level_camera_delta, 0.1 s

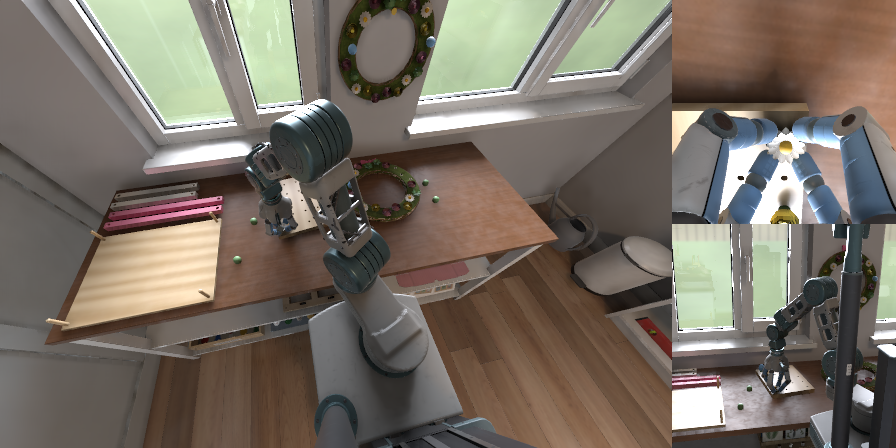R -194 668 455, -2 100 6, -90 -4 43, 26, tips 0 -22 157, 24 0 157, 0 23 157, -21 0 157. Base. Camera 1490, 0 82 57, 100 0 0

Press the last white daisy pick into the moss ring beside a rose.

R500499500500500500485t500523487i466500480m500467479r535500478 B500500500
